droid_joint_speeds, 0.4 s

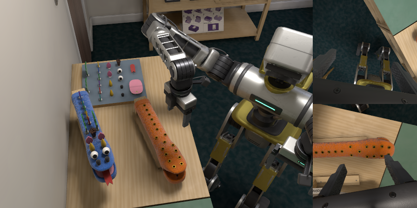R joints 143 51 -111 113 -53 97 -104, 343 -209 310, 0 0 -100, 30 95 1, 76. L joints 150 38 -117 98 136 -99 52, 363 177 369, 0 0 -100, 0 -100 0, 110. Torso joints 358. Base. Camera 887 134 1107, -51 -41 -76, -63 78 1

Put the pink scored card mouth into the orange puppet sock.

[0.17, 0.60, -0.21, 0.37, -0.20, 0.15, 0.53, 0.31, 0.00, 0.00, 0.00, 0.00, 0.00, 0.01, 0.00, 0.00, 0.002, 0.000, 0.000, 0.000]
